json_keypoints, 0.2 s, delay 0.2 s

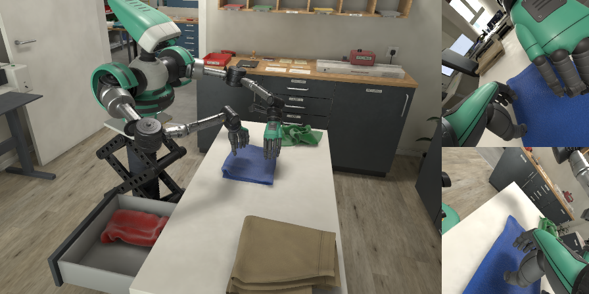R 472 65 845, 15 1 -99, -24 97 -3, 55, tips 15 12 125, 21 82 126, 4 82 125, -12 82 122, -28 85 109. L 604 112 842, 6 0 -100, -27 96 -1, 55, tips 15 -12 124, 21 -82 126, 4 -82 125, -12 -82 122, -28 -84 109. Base. Camera 1011 -1071 1520, -42 78 -47, 87 49 2
{"right": {"points": [454.5, 64.2, 963.2, 481.4, 29.1, 845.6, 463.1, 101.7, 843.5], "thumb": [14.9, 12.0, 124.6], "index": [21.2, 82.0, 125.7], "middle": [4.0, 81.7, 125.2], "ring": [-12.2, 82.4, 121.7], "little": [-27.7, 84.7, 109.4]}, "left": {"points": [596.5, 111.8, 961.3, 593.8, 148.4, 841.0, 614.4, 76.0, 842.1], "thumb": [15.0, -11.7, 124.4], "index": [21.1, -82.1, 125.5], "middle": [4.0, -81.7, 125.3], "ring": [-12.3, -81.9, 121.9], "little": [-27.8, -84.3, 109.1]}, "base": [0.0, 0.0, 0.000]}

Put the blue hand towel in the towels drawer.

{"right": {"points": [452.4, 73.4, 925.4, 479.9, 38.3, 807.8, 460.3, 110.9, 805.6], "thumb": [15.0, 11.6, 124.6], "index": [21.2, 82.1, 125.8], "middle": [4.0, 82.0, 125.2], "ring": [-12.2, 81.8, 121.7], "little": [-27.7, 84.3, 109.5]}, "left": {"points": [598.2, 105.5, 923.1, 596.8, 141.5, 802.7, 615.7, 69.2, 804.1], "thumb": [14.9, -11.5, 124.4], "index": [21.0, -82.2, 125.5], "middle": [4.0, -81.8, 125.4], "ring": [-12.3, -82.0, 121.9], "little": [-27.7, -84.8, 109.1]}, "base": [0.0, -0.2, 0.000]}
